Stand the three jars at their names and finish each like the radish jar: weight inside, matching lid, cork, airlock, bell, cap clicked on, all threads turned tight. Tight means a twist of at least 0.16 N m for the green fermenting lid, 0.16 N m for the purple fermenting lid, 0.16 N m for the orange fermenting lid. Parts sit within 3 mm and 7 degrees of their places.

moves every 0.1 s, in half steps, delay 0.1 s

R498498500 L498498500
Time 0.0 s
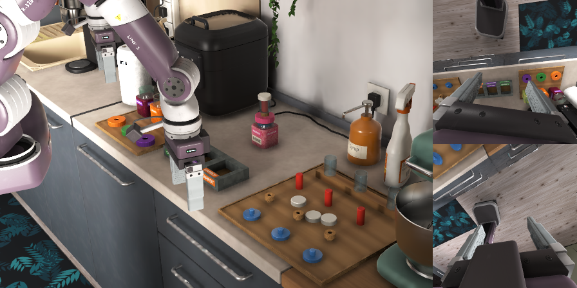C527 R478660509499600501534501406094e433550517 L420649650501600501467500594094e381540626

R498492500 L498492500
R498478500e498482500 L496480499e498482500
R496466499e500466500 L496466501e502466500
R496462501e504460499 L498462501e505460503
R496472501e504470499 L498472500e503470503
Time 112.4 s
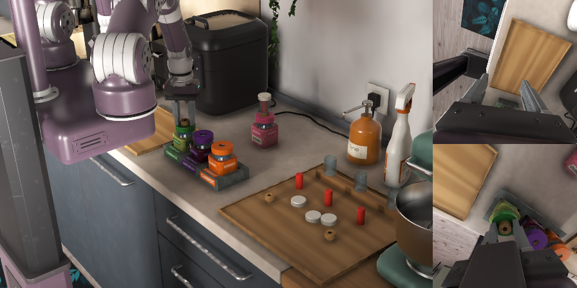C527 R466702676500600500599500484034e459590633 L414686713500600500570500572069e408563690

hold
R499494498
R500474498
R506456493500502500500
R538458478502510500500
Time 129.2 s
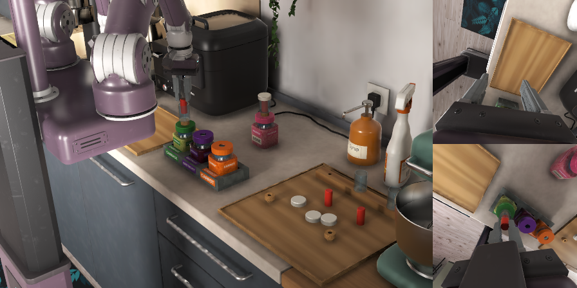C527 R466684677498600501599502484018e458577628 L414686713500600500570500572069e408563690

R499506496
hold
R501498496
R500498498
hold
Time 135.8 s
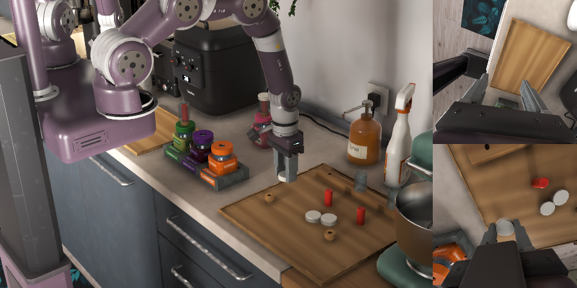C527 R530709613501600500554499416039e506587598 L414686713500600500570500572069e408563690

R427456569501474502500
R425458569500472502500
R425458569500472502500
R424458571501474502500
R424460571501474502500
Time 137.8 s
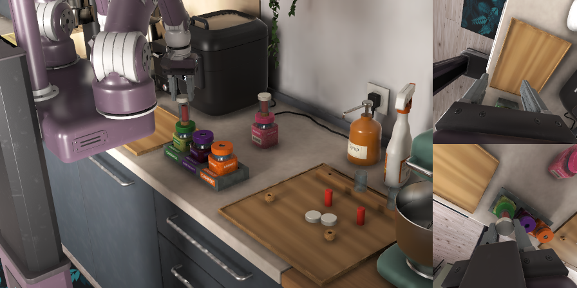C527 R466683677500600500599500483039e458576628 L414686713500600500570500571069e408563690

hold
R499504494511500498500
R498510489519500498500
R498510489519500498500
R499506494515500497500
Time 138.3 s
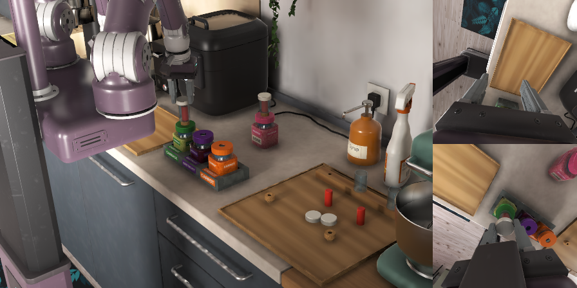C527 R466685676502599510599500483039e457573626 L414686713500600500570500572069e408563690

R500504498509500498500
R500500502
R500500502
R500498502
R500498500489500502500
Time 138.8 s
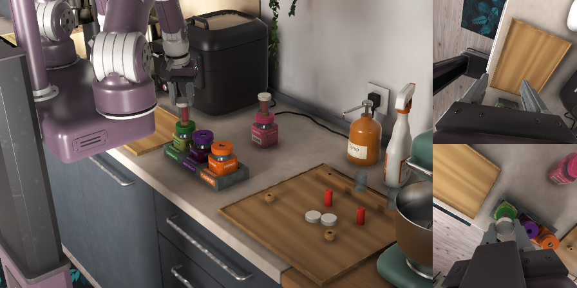C527 R466685677503599514599500483039e457573626 L414686713500600500570500572069e408563690

R501500496481500504500
R501504496481500502500
R501504496487500501500
R499502496494500501500
hold
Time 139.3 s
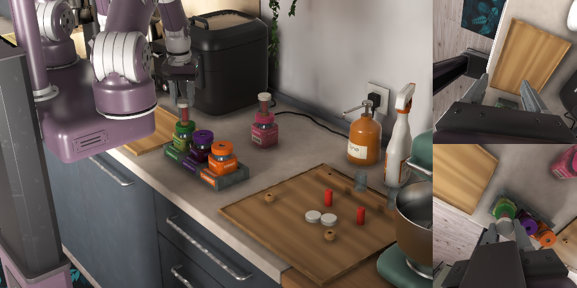C527 R466686677500600500599500483039e458578629 L414686713500600500570500572069e408563690

hold
hold
hold
hold
R500498498500500500510
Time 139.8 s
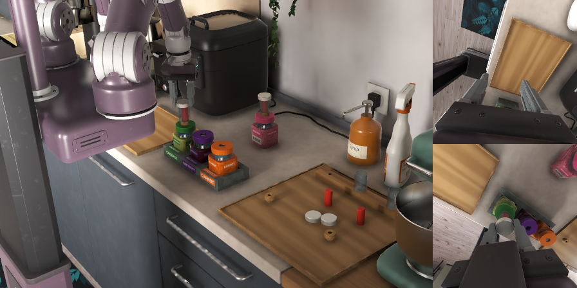C527 R466686677500600500599500483039e458578629 L414686713500600500570500572069e408563690

hold
hold
hold
R499494496
R499486496
R499482498
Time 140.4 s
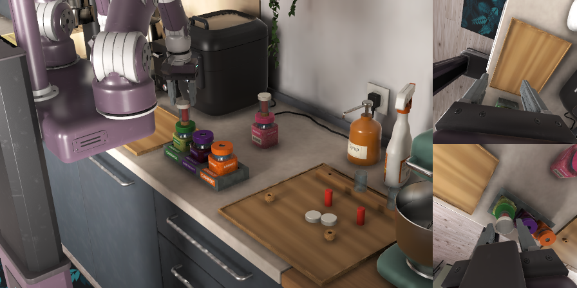C527 R466685676500600500599500483049e458577628 L414686713500600500570500572069e408563690

R500482498
R501488496
R499494496
hold
R499498498500500500473
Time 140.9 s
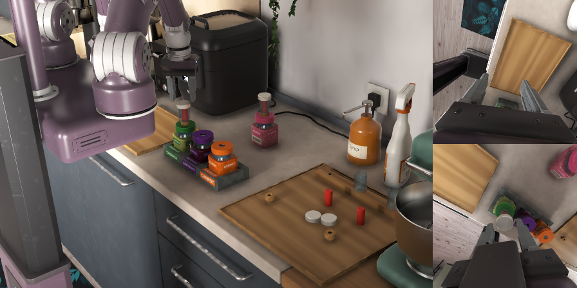C527 R466683677500600500599500483049e458576628 L414686713500600500570500572069e408563690

hold
hold
hold
R501500496
R501506496
R499512496
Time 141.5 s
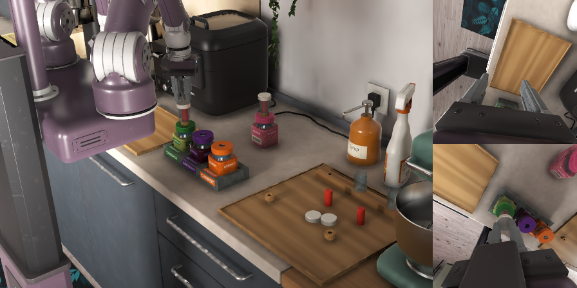C527 R466684677500600500599500483022e458576628 L414686713500600500570500572069e408563690

R499514494
R499512496
R499514494
R499518494
R499518494
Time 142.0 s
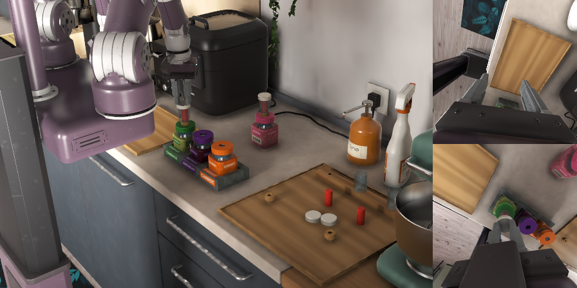C527 R466685676501600501599499483022e458577629 L414686713500600500570500572069e408563690

R499520494
hold
hold
R499510494
R500498492
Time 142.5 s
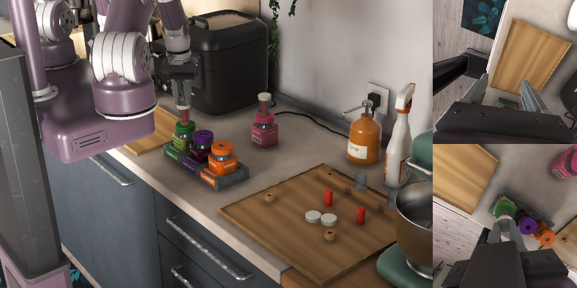C527 R466685676501600501599499483022e458577629 L414686713500600500570500572069e408563690

R499480494
R504462491
R522464466500510500500
R545482439500520500500
R558504425500524502500
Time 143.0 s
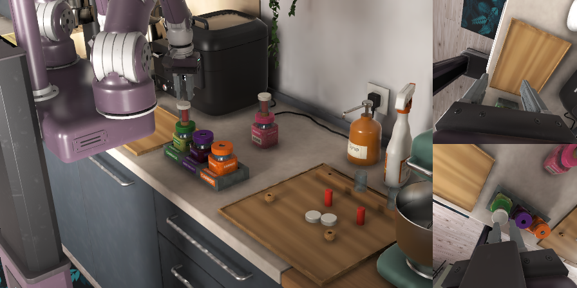C527 R471680670500600500597500476022e461570624 L414686713500600500570500572069e408563690

R563520422500526502515
R564530420500528500500
R564534420500528498500
R561532422499526498500
R560532419498526500500
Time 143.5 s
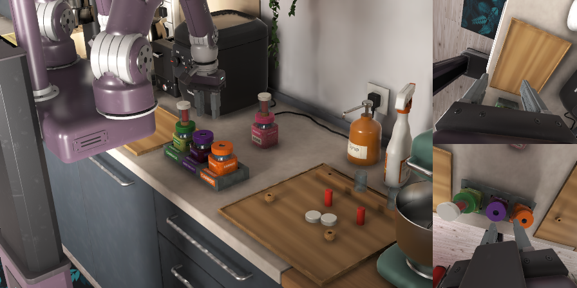C527 R488687649500600500588500453037e473569617 L414686713500600500570500571069e408563690

R562534420500526500500
R564534420500526500500
R564534420500526498500
R564534420499526498500
R561536422498528500500
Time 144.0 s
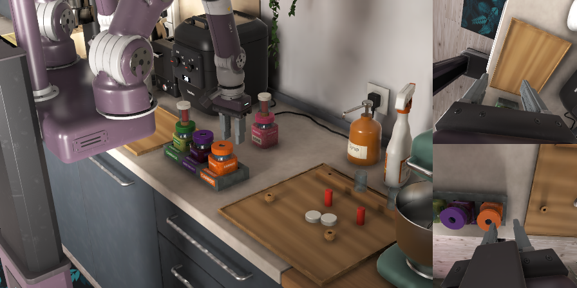C527 R504697628500600500574500433037e488574608 L414686713500600500570500571069e408563690

R563538422500526500500
R561542424500526498500
R558546427499524498500
R549552437499520498500
R540554450500516498500
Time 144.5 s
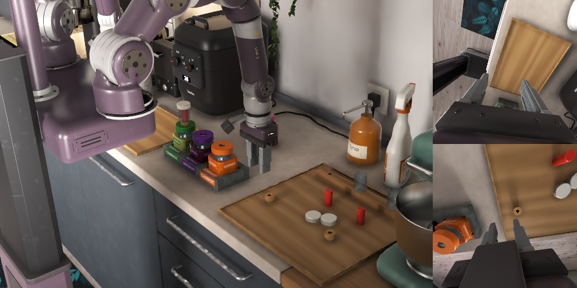C527 R519709609500600500557500418037e503584598 L414686713500600500570500572069e408563690

R526548469500512498500
R512538484
R504520493
hold
hold
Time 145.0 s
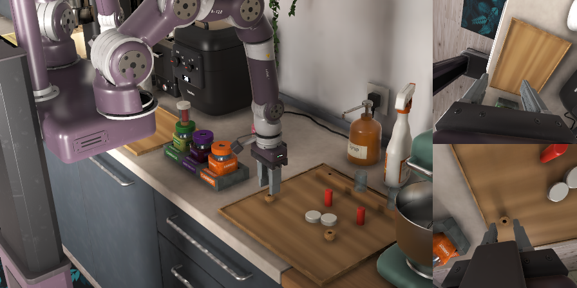C527 R523717605500600500552500415037e507592595 L414686713500600500570500572069e408563690

R498498500500500500500
hold
R500502498
R500516498
R502528500
R500532500
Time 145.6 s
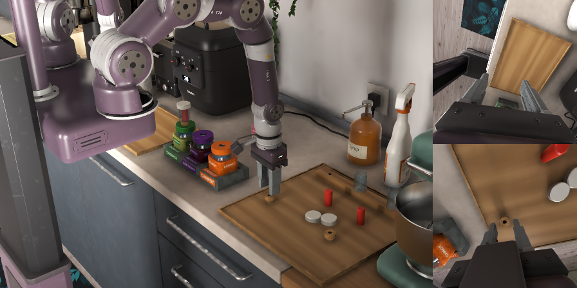C527 R523719605500600500552500415037e508595596 L414686713500600500570500572069e408563690

R498526500
R499514498
hold
R499500498
R499498498500502500478
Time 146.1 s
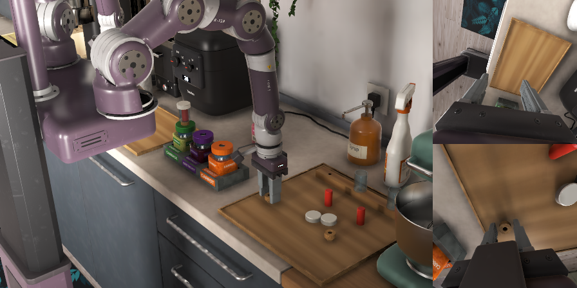C527 R523724605500600500552500415037e508599596 L414686713500600500570500572069e408563690

hold
R500498498500500500500
hold
R499496498
R499478498
R498454500
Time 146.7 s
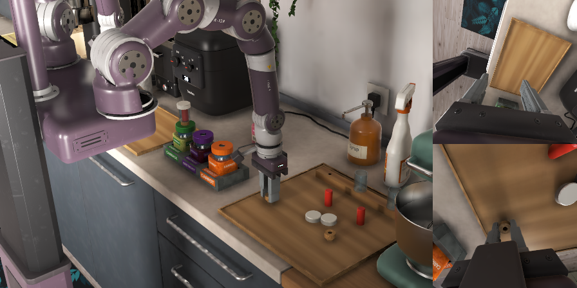C527 R523723605500600500552500414025e508597596 L414686713500600500570500572069e408563690

R498424500
R493406504500498502500
R476408525500490502500
R458422548500480502500
R442442567500474502500
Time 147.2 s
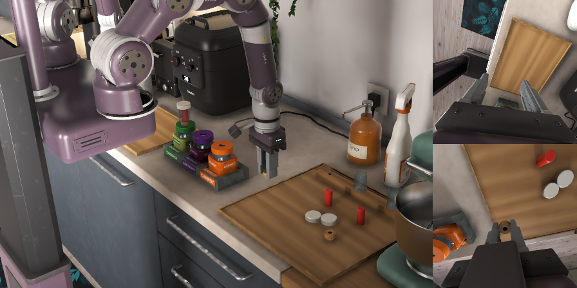C527 R520703609500600500556500417025e500577597 L414686713500600500570500572069e408563690

R433460577500470500500
R430474580500468500500
R430482582500468502500
R428486582501468502500
R427486584501468502500
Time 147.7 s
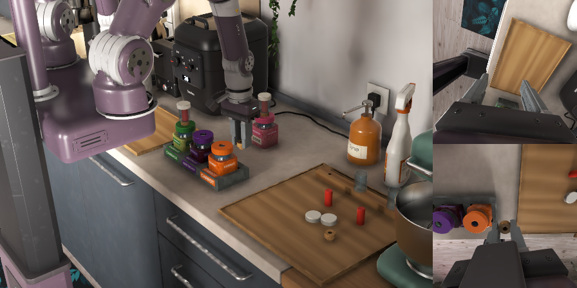C527 R503694630501600499577499436025e484572611 L414686713500600500570500572069e408563690

R427490584501468502500
R428494582501468502500
R431500576502470500500
R439506570502472500500
R455516551502480500500
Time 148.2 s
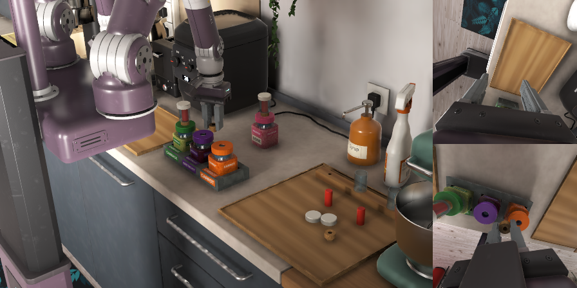C527 R486693650500600499591499458025e473574620 L414686713500600500570500572069e408563690

R473522529501488502500
R487516511
hold
hold
hold
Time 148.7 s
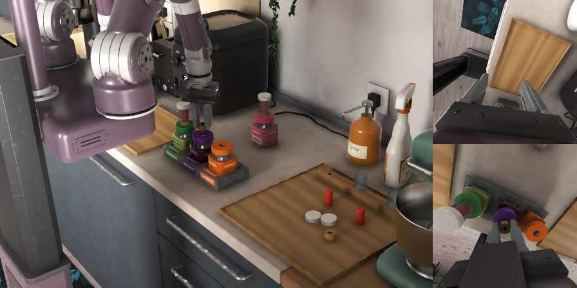C527 R480697658499600500595500467025e468579624 L414686713500600500570500571069e408563690

R499504496
R499510496
R501514496
R501512496
R499512496
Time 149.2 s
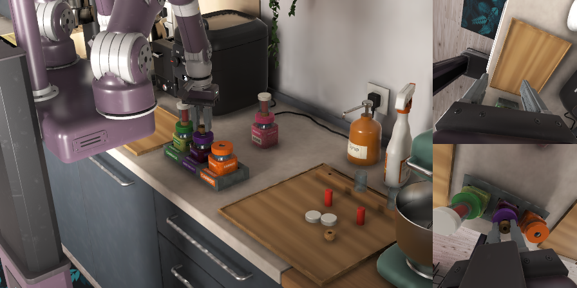C527 R480699658499600500595500467025e469581625 L414686713500600500570500572069e408563690

R499512496
R499510496
R499514496
R499516496
R499516496
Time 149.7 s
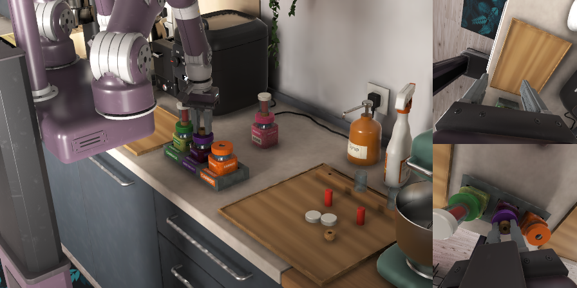C527 R480701658500600500595500467025e469582625 L414686713500600500570500572069e408563690

hold
hold
hold
R499504494
R499500494498500500510
hold
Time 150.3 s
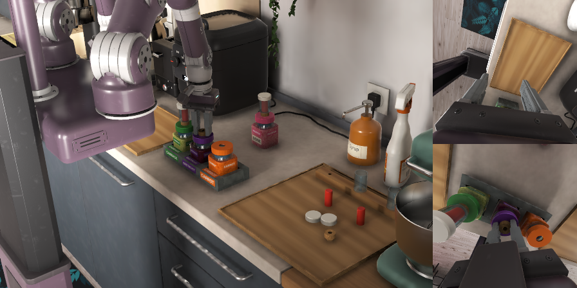C527 R480701658500600500595500467025e469583625 L414686713500600500570500572069e408563690

hold
hold
hold
hold
R500494498
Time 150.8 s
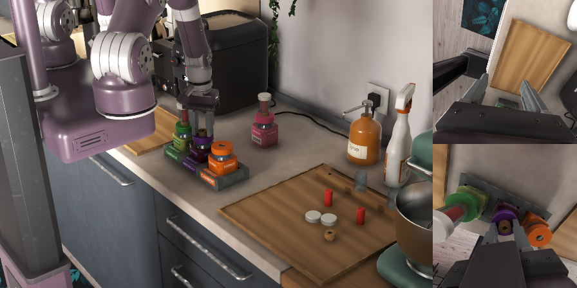C527 R480702657500600499595500467035e469583626 L414686713500600500570500572069e408563690

R499476498
R503460495
R531460481502508499500
R565468466504520499500
R586484456504526499500
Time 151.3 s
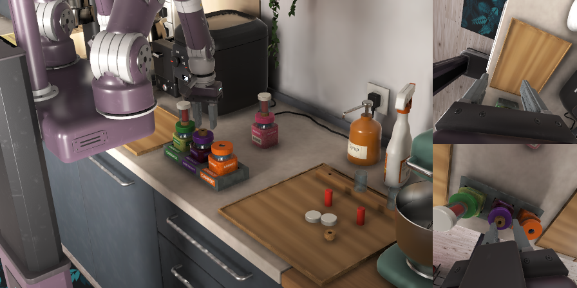C527 R486694654501600501592500461035e473576621 L414686713500600500570500571069e408563690

R593496452505528497517
R595504452505530497500
R595506452503530497500
R596506450503528495500
R596504450503528495500
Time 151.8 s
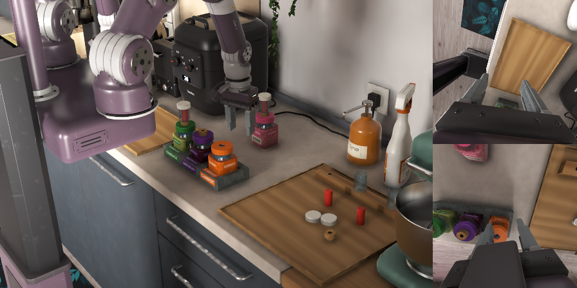C527 R512694642503600505579500438052e488576612 L414686713500600500570500571069e408563690

R596506448503528495500
R598508449503526495500
R598508451503526495500
R598506451503526495500
R598506451503524495500
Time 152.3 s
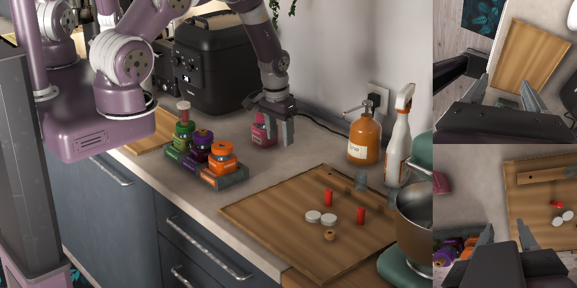C527 R538696629508599507561500421052e502581601 L414686713500600500570500571069e408563690

R596506450501522494500
R596506448502522492500
R598506449504520493500
R598506451504520493500
R595508452501518494500
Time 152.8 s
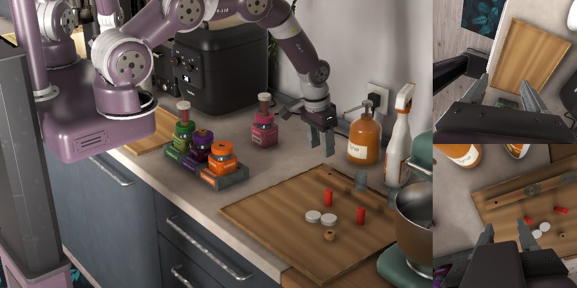C527 R564698616514599507544500410052e513590591 L414686713500600500570500572069e408563690

R591510453501516494500
R582514457501516494500
R559516468501512494500
R536514479499506494500
R517508490
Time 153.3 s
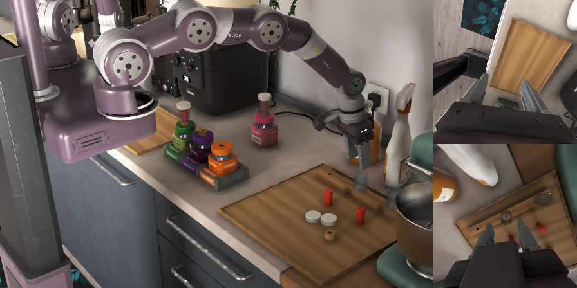C527 R582702607518598506534500406052e520603585 L415686713500600500570500572069e408563690

hold
hold
hold
R500510502502502500500
R499524506
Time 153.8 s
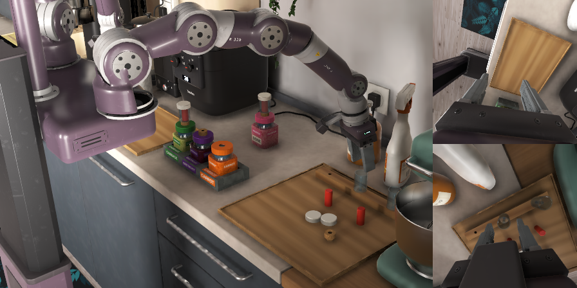C527 R583703607519598506534499406052e520604584 L414686713500600500570500572069e408563690

R497536503
R498540501
R498542500
R498542500
R498532500
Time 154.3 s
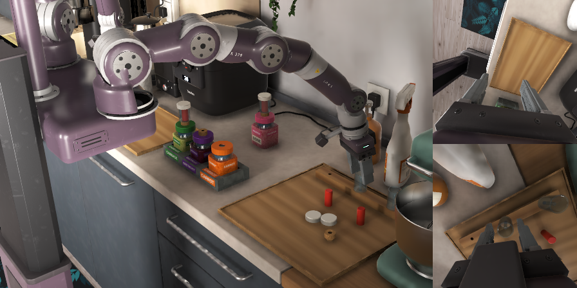C527 R583714608519598506533500406052e520614585 L415686713500600500570500571069e408563690

R498522500502500500500
R498510500
hold
hold
R499498498500500498477
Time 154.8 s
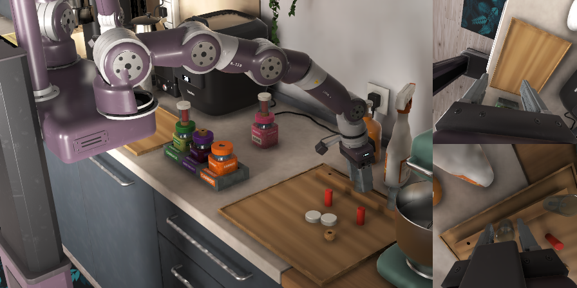C527 R583718608518598507533500406052e519621584 L414686713500600500570500572069e408563690

hold
R499496498500500500500
hold
R498494500
R498478500500500500494
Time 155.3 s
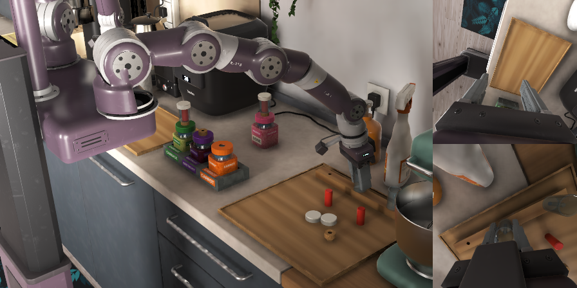C527 R583718608519598507533500406034e519621584 L415686713500600500570500572069e408563690

R499456498
R497440497
R489434502
R459444517500494500500
R426460534500488500500
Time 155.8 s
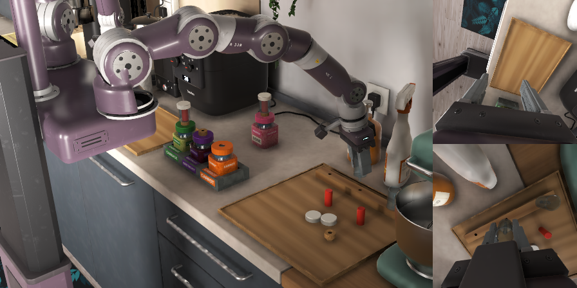C527 R580704609519598507534500406034e519603586 L415686713500600500570500572069e408563690

R408470542500484502500
R403474545500482502500
R403478547500480502500
R403480545500480502500
R403480545501478502500
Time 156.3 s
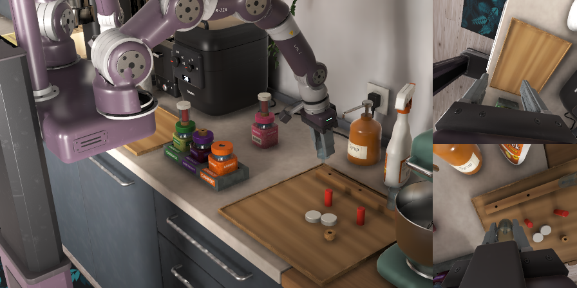C527 R555698622518598510549500413034e508585595 L414686713500600500570500572069e408563690

R401478545501478502500
R401478545500478502500
R403480545500476502500
R403480547500474502500
R401478547500474502500
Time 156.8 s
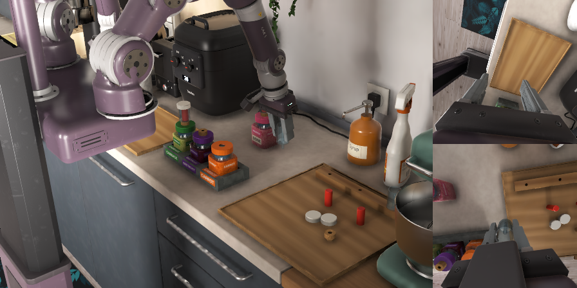C527 R530692634515598513567500425034e495575603 L414686713500600500570500572069e408563690

R401478545501474502500
R401480545501472502500
R403480545500470500500
R403478545500470500500
R401480547501470502500
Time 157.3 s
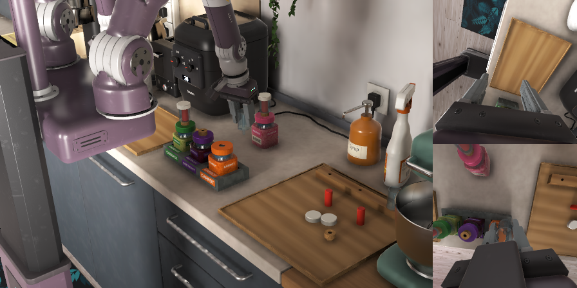C527 R504686647512598517583499445034e480568610 L414686713500600500570500572069e408563690

R399486545500470502500
R406492544500472502500
R415500540500474502500
R438510527501482502500
R464518514502490500500
